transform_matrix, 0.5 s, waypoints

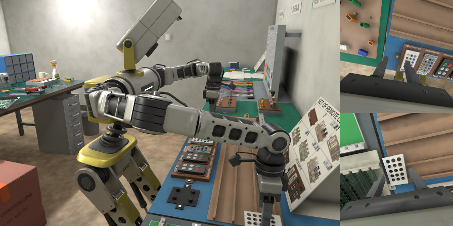R 557 -287 843, 0 0 -100, -10 99 0, 64. L 323 236 924, 0 0 -100, 7 -100 0, 45. Base. Camera 518 -908 1300, -32 90 -30, 94 33 -1
right matrix: -0.995 -0.104 -0.001 0.557 -0.104 0.995 0.001 -0.287 0.001 0.001 -1.000 0.843; gripper: 0.064
left matrix: 0.998 0.067 0.003 0.323 0.067 -0.998 -0.001 0.236 0.003 0.002 -1.000 0.924; gripper: 0.045
base: 0.000 0.000 0.000

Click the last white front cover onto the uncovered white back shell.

right matrix: -0.995 -0.104 0.000 0.556 -0.104 0.995 0.000 -0.287 0.000 0.000 -1.000 0.843
left matrix: 0.998 0.067 0.003 0.347 0.067 -0.998 0.001 0.298 0.003 -0.001 -1.000 0.945
